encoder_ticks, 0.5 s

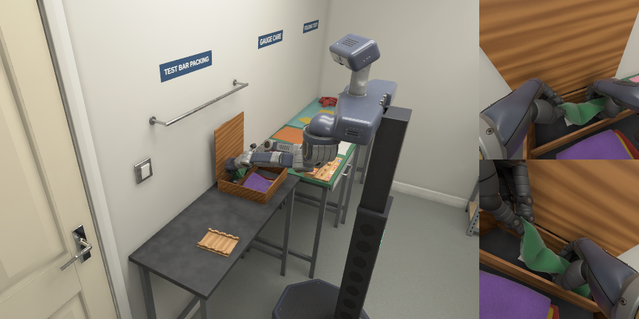R joints 15 27 -6 54 29 -40 -22, 632 -235 837, 13 20 -97, 99 2 14, 19, tips 16 33 123, 21 69 125, 4 65 125, -12 66 121, -28 68 109. L joints -56 53 79 46 -16 -26 -11, 626 -137 902, 13 -49 -86, -99 -2 -14, 0, tips 14 -43 124, 23 -54 127, 4 -49 125, -12 -47 121, -28 -49 109. Torso joints 707. Base. Camera -185 1228 1831, 44 -76 -48, -86 -50 1
2214,2354,1980,2660,2382,1598,1792,19,16,33,123,21,69,125,4,65,125,-12,66,121,-28,68,109,1411,2649,2949,2566,1868,1757,1921,0,14,-43,124,23,-54,127,4,-49,125,-12,-47,121,-28,-49,109,707,0,0,2048

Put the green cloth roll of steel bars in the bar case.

2216,2354,1979,2663,2385,1593,1787,15,15,30,123,21,65,124,4,62,125,-12,60,122,-28,62,109,1411,2649,2948,2566,1868,1757,1921,0,20,-80,102,18,-26,113,5,-38,119,-12,-47,122,-28,-50,109,707,0,0,2048
